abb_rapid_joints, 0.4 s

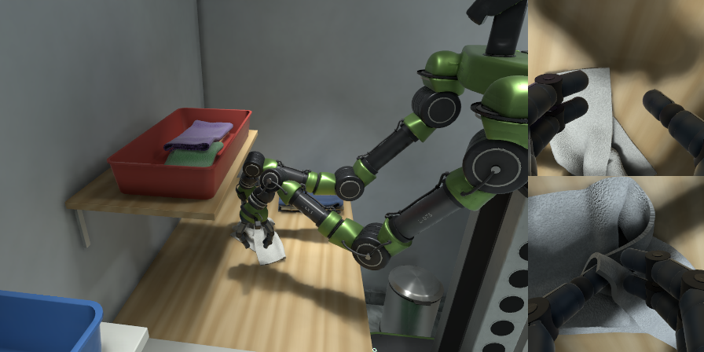R joints -3 35 72 -13 -87 -162, 660 -212 64, -31 0 -95, -90 31 30, 8, tips 0 -12 145, 12 12 147, -12 12 147. L joints -25 29 87 -23 -86 -147, 629 9 102, -6 1 -100, 97 23 -5, 42, tips 0 30 145, 12 -29 146, -12 -29 146. Torso joints 540. Base. Camera 469 963 806, 13 -89 -43, -99 -14 0
T_ROB_R: MoveAbsJ [-3.1,34.9,72.0,-12.5,-87.0,-162.5], vmax, fine, tool0;
T_ROB_R: g_MoveTo 7.6;
T_ROB_R: Set_thumb [0.0,-12.4,145.4];
T_ROB_R: Set_index [11.5,12.3,146.8];
T_ROB_R: Set_middle [-11.5,12.3,146.8];
T_ROB_L: MoveAbsJ [-25.1,29.3,86.8,-22.8,-86.4,-146.7], vmax, fine, tool0;
T_ROB_L: g_MoveTo 42.4;
T_ROB_L: Set_thumb [0.0,30.1,145.5];
T_ROB_L: Set_index [11.5,-29.4,146.4];
T_ROB_L: Set_middle [-11.5,-29.3,146.4];
Set_torso [540.2];
Set_base [0.0,0.0,0.0];

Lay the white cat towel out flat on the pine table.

T_ROB_R: MoveAbsJ [-2.9,35.4,71.2,-12.5,-86.6,-162.5], vmax, fine, tool0;
T_ROB_R: g_MoveTo 0.0;
T_ROB_R: Set_thumb [0.0,-4.4,145.6];
T_ROB_R: Set_index [11.5,3.6,147.1];
T_ROB_R: Set_middle [-11.5,3.8,147.0];
T_ROB_L: g_MoveTo 42.3;
T_ROB_L: Set_thumb [0.0,29.9,145.5];
T_ROB_L: Set_index [11.5,-29.4,146.5];
T_ROB_L: Set_middle [-11.5,-29.2,146.4];
Set_base [-0.1,0.0,0.0];
